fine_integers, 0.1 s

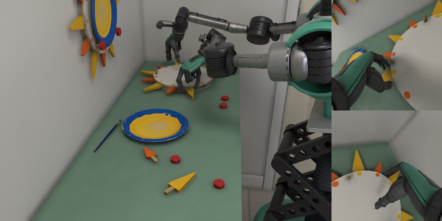R 719 -251 72, -14 11 -98, 78 -60 -18, 91, tips 15 -12 123, 23 90 128, 7 98 126, -10 40 66, -22 39 60. L 558 -76 34, 0 1 -100, -72 -69 -1, 41, tips 8 -19 124, 23 -74 125, 5 -75 126, -10 -43 56, -22 -42 51. Base. Camera 18 1131 603, 42 -78 -46, -89 -46 -3
71944,-25144,7201,-26763,-13093,1211,9073,1544,-1204,12309,2341,8968,12841,659,9772,12626,-971,4027,6590,-2152,3872,5959,55818,-7642,3374,-28856,12258,8,4086,822,-1860,12359,2300,-7421,12517,502,-7471,12588,-1030,-4261,5614,-2204,-4160,5078,0,0,0

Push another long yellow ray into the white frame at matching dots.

71664,-26293,8251,-25795,-14926,1497,9600,1547,-1225,12352,2341,10468,12441,605,10502,12536,-975,4026,6596,-2105,3882,5901,55416,-6457,5829,-28844,12273,36,4684,1422,-1660,12359,2400,-7721,12517,602,-7571,12488,-1032,-4083,6188,-2204,-3960,5478,11,-11,-5
